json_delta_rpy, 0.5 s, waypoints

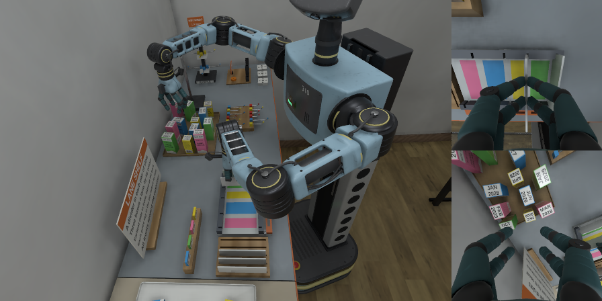R 480 -335 1056, 0 0 -100, -68 73 0, 41, tips 19 -29 131, 19 29 131, -19 29 131, -19 -29 131. L 352 -24 897, 0 1 -100, -37 -93 -1, 0, tips 18 6 130, 19 -7 130, -19 -7 130, -19 6 130. Base. Camera 490 596 1656, -14 -70 -70, -95 30 -12

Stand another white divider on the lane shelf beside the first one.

{"right": {"position": {"x": 0.0, "y": 0.2, "z": 0.0}, "grip": 0.38, "thumb": {"thumb_x": 0.0, "thumb_y": -0.2, "thumb_z": 0.0}, "index": {"index_x": 0.0, "index_y": 0.5, "index_z": 0.6}, "middle": {"middle_x": 0.0, "middle_y": 0.5, "middle_z": 0.6}, "ring": {"ring_x": 0.0, "ring_y": -0.5, "ring_z": 0.6}}, "left": {"position": {"x": -0.5, "y": -1.1, "z": -3.9}, "rotation": {"roll": -0.3, "pitch": -0.1, "yaw": -0.1}, "thumb": {"thumb_x": 0.0, "thumb_y": -23.0, "thumb_z": -14.0}, "index": {"index_x": 0.0, "index_y": 34.9, "index_z": -26.3}, "middle": {"middle_x": 0.0, "middle_y": 34.6, "middle_z": -26.0}, "ring": {"ring_x": 0.0, "ring_y": -32.6, "ring_z": -24.3}}, "base": {"forward": 0.1, "left": 0.1, "turn_left": 0.0}}
